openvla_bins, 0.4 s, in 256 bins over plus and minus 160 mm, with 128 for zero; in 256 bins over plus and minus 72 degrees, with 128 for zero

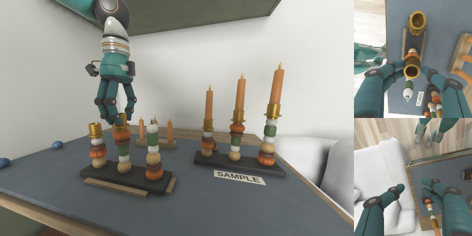R 254 -60 45, 1 98 19, -91 -7 41, 34, tips 0 -26 146, 12 25 147, -12 25 147. L -144 -3 308, -1 98 19, 20 -18 96, 34, tips 0 26 145, 12 -25 147, -12 -25 146. Base. Head 46 11. Camera 244, 0 -98 -19

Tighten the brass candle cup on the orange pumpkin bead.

128 128 128 128 128 128 69 128 128 128 128 128 128 128 128 128 126 128 128 128 49 113 69 128 128 128 128 128 128 128 128 128 128 128 128 128 128
